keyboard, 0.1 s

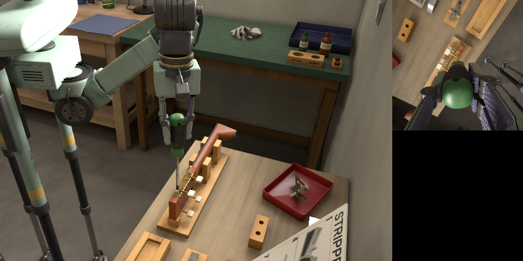R -29 411 595, 1 100 -3, -99 0 -17, 31. Base. Camera 689, 1 57 82, 100 -3 0

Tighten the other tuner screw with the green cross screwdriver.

> q12 x9
